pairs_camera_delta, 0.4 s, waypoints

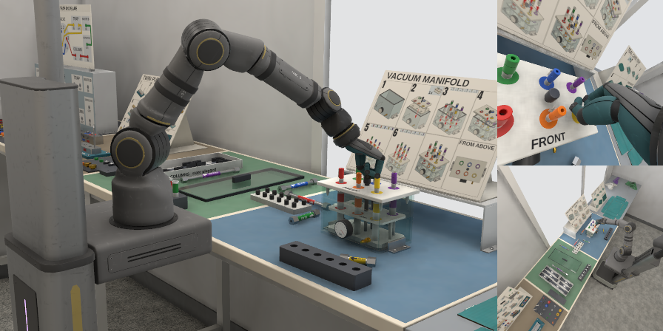R 279 44 1559, 2 97 23, 99 0 -10, 0, tips 29 55 86, 17 35 54, 5 33 53. Base. Camera 553, 0 -97 -23

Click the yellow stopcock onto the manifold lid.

position x=-1 y=-5 z=+0 rotation rx=+0.1 ry=-0.1 rz=+1.1 thumb thumb_x=+0 thumb_y=+1 thumb_z=+0 index index_x=+0 index_y=+0 index_z=+0 middle middle_x=+0 middle_y=+0 middle_z=+1 | base forward=+0 left=+0 turn_left=+0.0
